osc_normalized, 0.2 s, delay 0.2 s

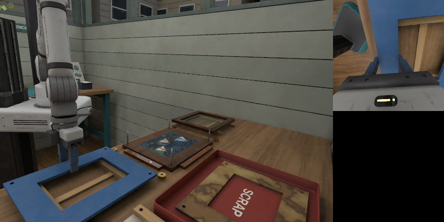R 242 -354 36, 0 0 -100, 71 -70 0, 55. Base. Camera 466 -892 351, 11 96 -26, 99 -10 5

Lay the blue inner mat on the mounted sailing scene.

[0.015, 0.012, 0.157, 0.000, 0.000, 0.000, 0.14, 0.000, 0.000, 0.000]
